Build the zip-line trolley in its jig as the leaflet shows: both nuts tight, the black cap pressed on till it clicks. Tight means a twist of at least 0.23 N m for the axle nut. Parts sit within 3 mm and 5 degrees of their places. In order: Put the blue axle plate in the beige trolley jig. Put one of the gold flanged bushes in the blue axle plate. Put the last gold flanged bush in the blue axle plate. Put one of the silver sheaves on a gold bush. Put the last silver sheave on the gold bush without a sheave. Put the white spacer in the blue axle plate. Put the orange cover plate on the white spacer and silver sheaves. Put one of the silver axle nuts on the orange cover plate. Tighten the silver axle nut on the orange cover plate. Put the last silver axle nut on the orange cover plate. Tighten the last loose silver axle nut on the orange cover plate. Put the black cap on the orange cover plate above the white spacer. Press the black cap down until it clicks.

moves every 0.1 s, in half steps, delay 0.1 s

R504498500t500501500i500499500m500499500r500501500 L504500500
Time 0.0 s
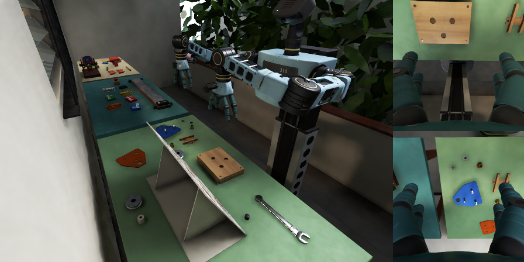C530 R476588547501600500550500413112t519434631i519566631m481566631r481434631e524565597 L524592456500600500450500587112t519566631i519434631m481434631r481566631e575555402

R505502497500488500500t500512500i500488500m500488500r500512500 L511498491
R507506496500472500500 L525498477e523486476
R509514492500446500500t500511500i500489500m500489500r500511500 L546498456e545482455
R513518487500424500500t500510499i500490499m500490499r500510499 L566500436
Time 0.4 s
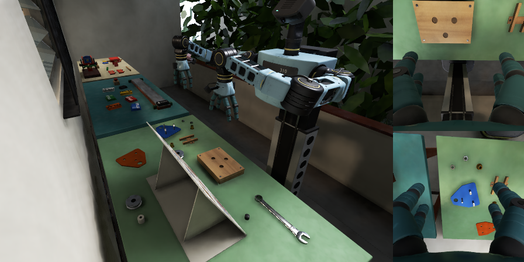C530 R477589546501600500558500418095t519445631i519556632m481556632r481444632e524565597 L526592454500600500450500587112t519566631i519434631m481434631r481566631e576554400

R515524483501402502500t500511500i500490500m500490500r500510500 L586498416e582510428
R519528481501388502500t500511500i500489500m500489500r500511500 L601498399e604520421
R519532481501378502500t500512500i500489500m500489500r500511500 L613500387
R519534481500372500500t500512500i500489500m500489500r500511500 L618500384
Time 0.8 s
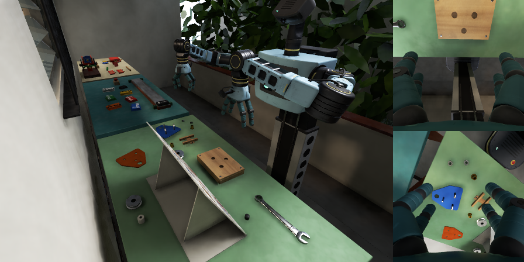C530 R479594544500600501593500463071t519457631i519545631m481545631r481455631e525566598 L540592439499600500450499587112t519566631i519434631m481434631r481566631e590555388

R519534481500370500500t500512500i500489500m500489500r500511500 L620500383
R519534481500368500500t500512500i500489500m500489500r500511500 L620500383
R519534481500370500500t500512500i500488500m500488500r500512500 L621500382
R519534481500370500500t500512500i500488500m500488500r500512500 L620500380
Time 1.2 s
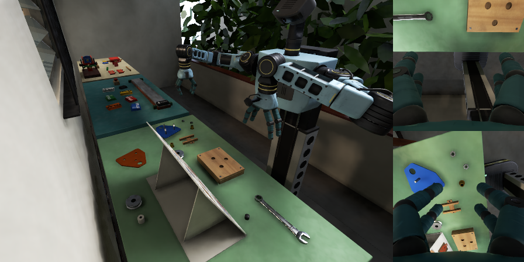C530 R481600540500600501593500538044t519472631i519532632m481532632r481468632e526565599 L559592419499600501451499587112t519566631i519434631m481434631r481566631e615558377

R519534481500370500500t500506500i500487500m500487500r500513500 L621500382
R519534481498368501500t500505500i500494500m500494500r500506500 L621498382
R517534482498370501500i500494500m500494500r500506500 L620498383
R517534482498370501500t500508498i500490497m500490497r500510497 L617498387
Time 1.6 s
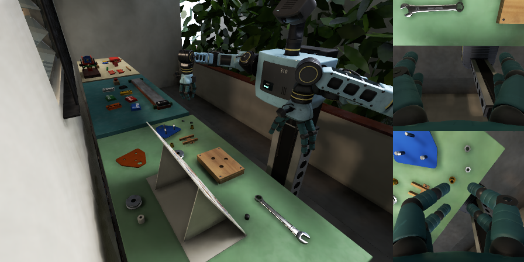C530 R484606537500600500540500592023t519481631i519521632m481521632r481479632e526566599 L578592399499600501451499587112t519566631i519434631m481434631r481566631e646559377

R517534482500370500500t500502499i500497499m500497499r500503499 L607498396
R517536482501368502500t500499500 L594500409
R517536482500368500500 L575500428
R515534483500370500500i500502501m500502501r500498501 L558500446e540504529
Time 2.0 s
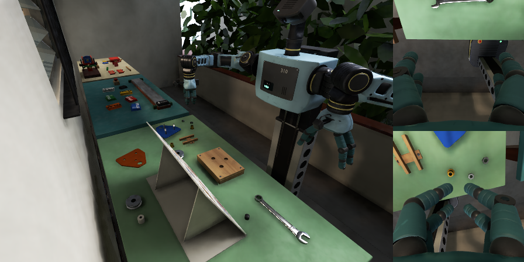C530 R487612533500600500465500594016t519484631i519516630m481516630r481484630e526568598 L595592382499600501451499587112t519566631i519434631m481434631r481566631e667558387

R517534482500370500500 L539498465
R517534482498370501500 L521498481
R517534482498370501500
R517534482500370500500
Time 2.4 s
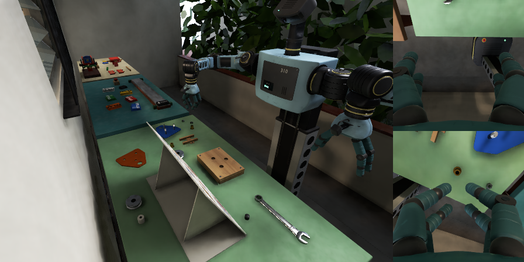C530 R489618530500600500410500543019t519483631i519518631m481518631r481482631e525570598 L601592375500600500451500587112t519566631i519434631m481434631r481566631e673558391

R517536482500370500500
R517534482500370500500
R515532483500380500500
R515528486500392500500
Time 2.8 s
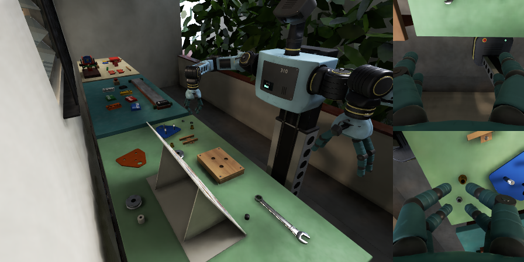C530 R492624527500600500405500469019t519483631i519518631m481518631r481482631e524573596 L601592375500600500450500587112t519566631i519434631m481434631r481566631e673558391

R511522488500412500500
R509518492500430500500
R507512496500454500500
R504506500500474500500
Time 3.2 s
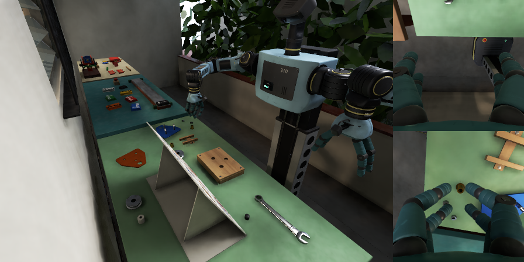C530 R493628525500600500432500427019t519483631i519518631m481518631r481482631e524575595 L601592375500600500450500587112t519566631i519434631m481434631r481566631e673558391

hold
R503500501
hold
hold
hold
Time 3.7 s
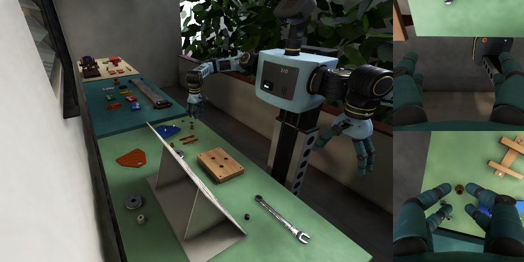C530 R494629524501600500438500422019t519483631i519518631m481518631r481482631e524576595 L601592375500600500450500587112t519566631i519434631m481434631r481566631e673558391

hold
hold
R502498503 L502498503
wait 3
B501499500
B508496500
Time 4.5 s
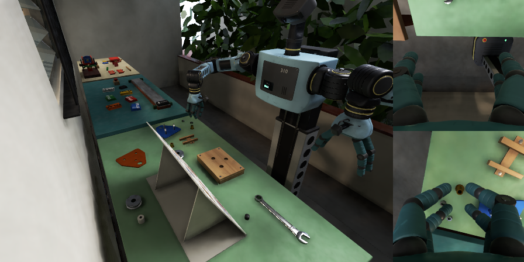C530 R494628525501600500437500422019t519483631i519518631m481518631r481482631e524575595 L601592376500600500450500587112t519566631i519434631m481434631r481566631e673558391

B519490499
B531483499
B541477498
B548473498
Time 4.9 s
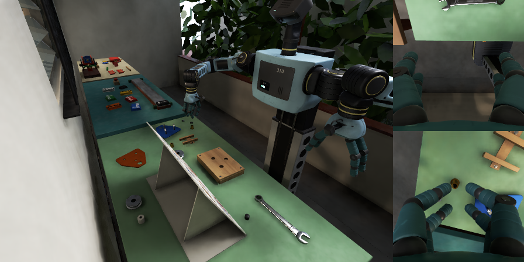C530 R487628525500600500437500422019t519483631i519518631m481518631r481482631e515575595 L594591375499600500451500587112t519566631i519434631m481434631r481566631e664558391

B552471498
B552471498
B548473498
B542476498
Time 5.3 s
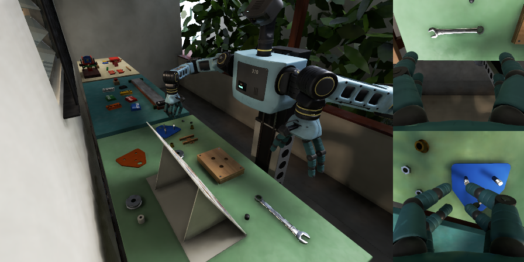C530 R460629525501600500437500422019t519483631i519518631m481518631r481482631e491575595 L566592375500600500451500587112t519566631i519434631m481434631r481566631e638558390

B533482499
B521488499
B509495499
hold
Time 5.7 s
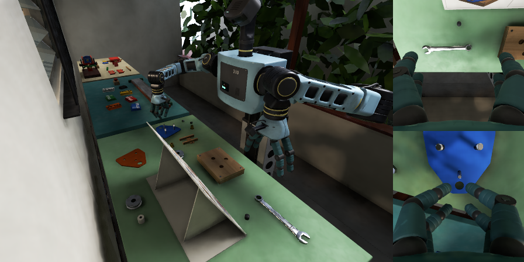C530 R442629526501600500437501423019t519483631i519518631m481518631r481482631e474575596 L548591376501600500452500587112t519566631i519434631m481434631r481566631e621558391

hold
hold
hold
hold
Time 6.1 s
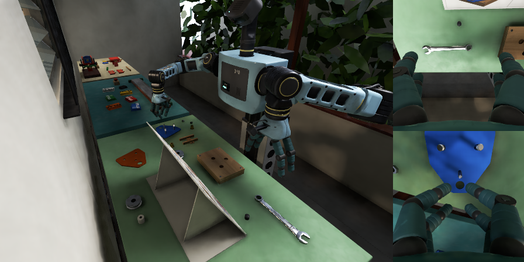C530 R444628526500600500436500423019t519483631i519518631m481518631r481482631e474575596 L549591376500600500452500588112t519566631i519434631m481434631r481566631e620558390

hold
hold
hold
hold
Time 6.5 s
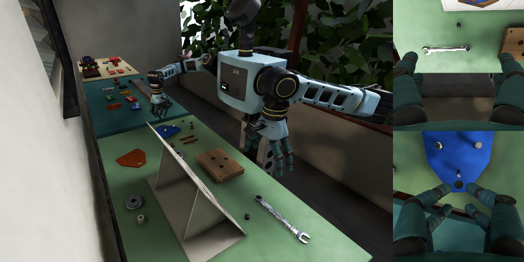C530 R443628526501600500436500423019t519483631i519518631m481518631r481482631e474575596 L548592375500600500452500588112t519566631i519434631m481434631r481566631e620558390

hold
hold
hold
R504518500
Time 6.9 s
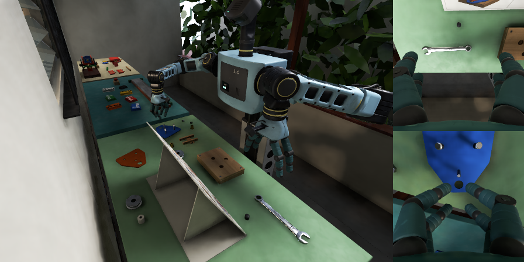C530 R443628526501600500436500423019t519483631i519518631m481518631r481482631e474575596 L548592375500600500452500588112t519566631i519434631m481434631r481566631e620558390

R506538498
R507558496
R505566497
R504564500
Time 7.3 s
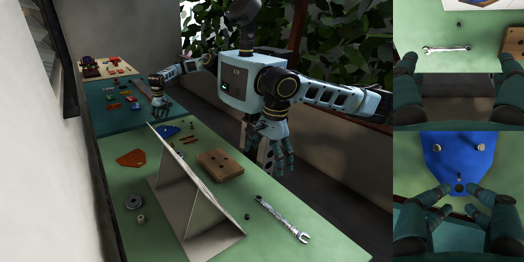C530 R444634525501600500436501423019t519483631i519518631m481518631r481482631e474577595 L548592375500600500452500588112t519566631i519434631m481434631r481566631e620558390

R503554501
R503542501
R501530502
R501518502
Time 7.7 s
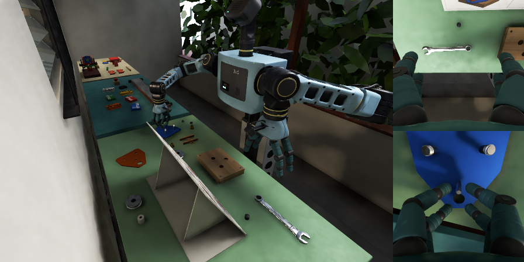C530 R444644525501600500436501423019t519483631i519518631m481518631r481482631e474580595 L548592375500600500452500588112t519566631i519434631m481434631r481566631e620558390

hold
hold
hold
hold
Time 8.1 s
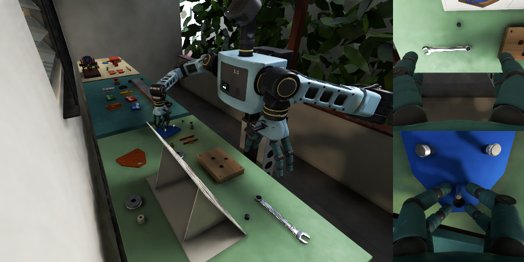C530 R444646525501600500436500423019t519483631i519518631m481518631r481482631e474581594 L548592375500600500452500588112t519566631i519434631m481434631r481566631e620558390

Rt500505500i500495500m500495500r500505500
hold
R501500502t500505500i500495500m500495500r500505500
Rt500505500i500495500m500495500r500505500
Rt500505500i500495500m500495500r500505500
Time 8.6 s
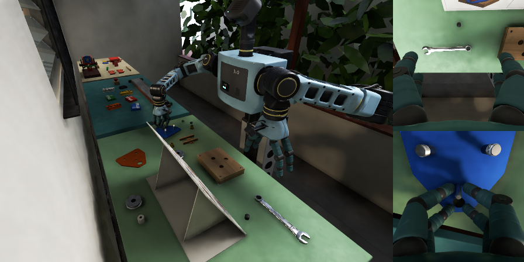C530 R444646525501600500436500423009t519488631i519513631m481513631r481487631e474581594 L548592375500600500452500588112t519566631i519434631m481434631r481566631e620558390

Rt500505500i500495500m500495500r500505500
Rt500499500i500499500m500495500r500505500
Rt500499500m500495500r500505500
Rt500505498i500493497m500496498r500504498
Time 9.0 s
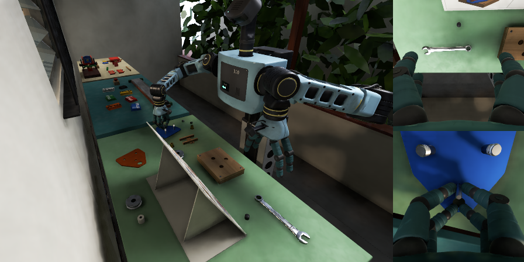C530 R444646525501600500436500423006t519489632i519511632m481508631r481492631e474581594 L548592375500600500452500588112t519566631i519434631m481434631r481566631e620558390

Rt500509497i500489496m500492496r500508496
Rt500510496i500487494m500490494r500510494
hold
Ri500487494
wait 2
R501496502496500498500t500512494i500481491m500485492r500515492
R501492502493500493500t500515493i500477488m500481490r500519490
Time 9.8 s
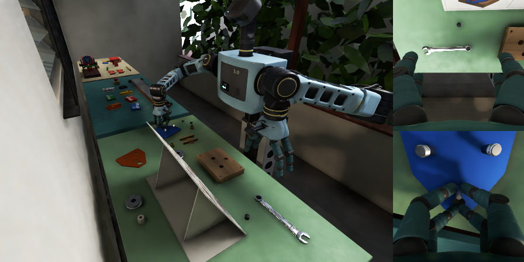C530 R444646525501600500436500423003t519491631i519510631m481506630r481494630e474581594 L548592375500600500452500588112t519566631i519434631m481434631r481566631e620558390

R499486503491500489500m500481489r500519489
R499480503490500488500i500476487
R499476503490500488500
R501472502490500488500
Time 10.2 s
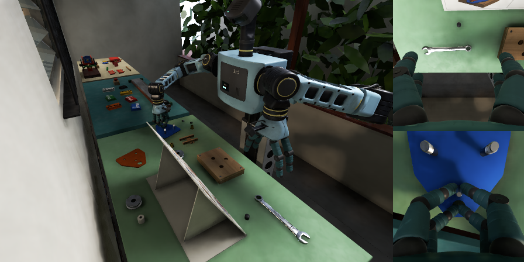C530 R444644525506600495436500423002t519492631i519510631m481505630r481495630e475579595 L548592375500600500452500588112t519566631i519434631m481434631r481566631e620558390

R501468502491500489500
R501464502492500491500
R501474502493500493500
hold
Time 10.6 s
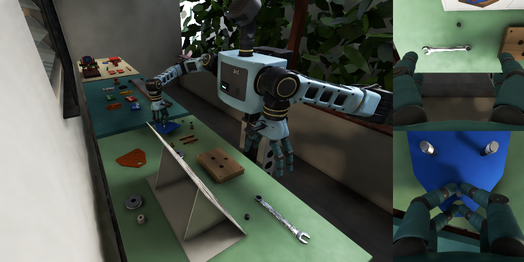C530 R444639525512599490437500423002t519492631i519510631m481505630r481495630e475577597 L548592375500600500452500588112t519566631i519434631m481434631r481566631e620558390

R501494502
hold
hold
R503494501 L503496501
R503488501e499492498 L503490501e499490498
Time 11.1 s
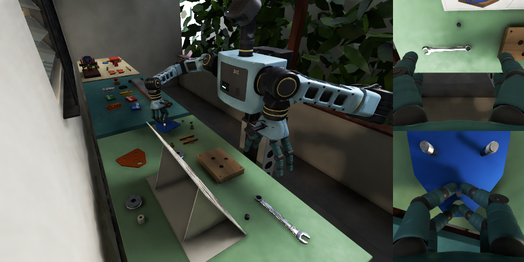C530 R444638525513598488436500423002t519492631i519510631m481505630r481495630e475576597 L548592375500600500452500588112t519566631i519434631m481434631r481566631e620558390

R501476502e499480498 L501478502e499478498
R501464502e499466498 L501464502e500464500
R501452502e499456498 L501452502e499456498
R503440501e499448498 L504442502e496450498
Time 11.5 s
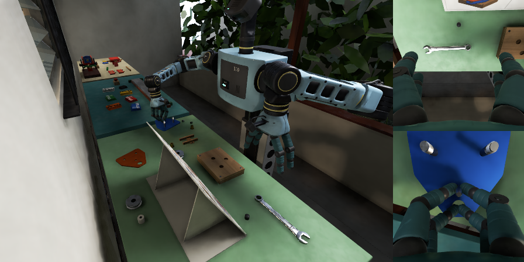C530 R444634525513598488436500423002t519492631i519510631m481505630r481495630e475573597 L548587375500600500452500588112t519566631i519434631m481434631r481566631e620555390

R503434501e499444498 L504436502e496446498
R503436501e499444498 L503438501e496444498
R501440502e499446498 L501442502e499444498
R501442502e499446498 L501444502e499444498
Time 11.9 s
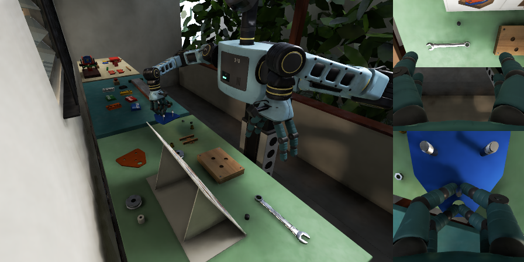C530 R444623525513598488436500423002t519492631i519510631m481505630r481495630e475564597 L548577375500600500452500588112t519566631i519434631m481434631r481566631e620547390

R501444502e499446498 L501444502e499444498
R501442502e499446498 L503444501e499444498
R501442502e499446498 L503444501e500444500
R503442501e499446498 L503444501e499446498
